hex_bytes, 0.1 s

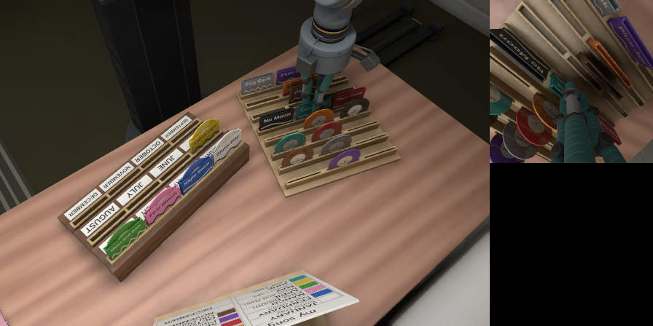R 152 712 614, 0 100 1, -34 -1 94, 14. Base. Camera 764, 0 84 54, 100 0 0

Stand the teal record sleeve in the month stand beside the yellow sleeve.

8008057C7800800800EAB800800800
